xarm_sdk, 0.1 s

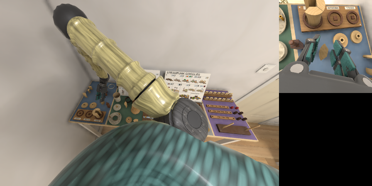R 712 -209 95, -5 57 -82, 99 15 5, 39. Base. Camera 98 -59 848, 38 -47 -79, -78 -63 0
arm.set_servo_cartesian([711.8, -209.0, 95.4, 176.9, -34.5, 100.3])
arm.set_gripper_position(294)
base.move(0.0, 0.0, 0.0)

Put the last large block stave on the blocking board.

arm.set_servo_cartesian([711.4, -208.4, 96.1, 176.8, -34.4, 100.3])
arm.set_gripper_position(127)
base.move(-0.1, 0.0, 0.0)
